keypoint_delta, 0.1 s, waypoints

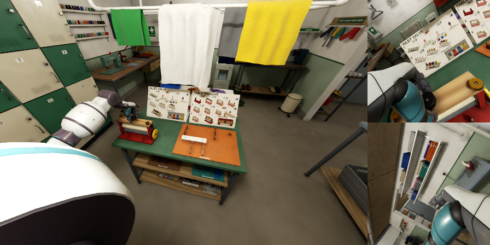R 647 338 -165, 24 -15 96, 97 -3 -25, 119, tips 21 -14 152, 30 130 154, 6 130 155. L -382 552 742, 0 100 -1, -23 -1 -97, 44, tips 21 -26 153, 30 -91 155, 6 -90 154. Base. Head 37 39. Camera 749, 0 63 78, 100 0 0

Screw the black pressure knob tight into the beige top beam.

R500500500500501500500501501t500500500 L503500500524501502472499503t500500500i500500500m500499500 B500500500 E499500
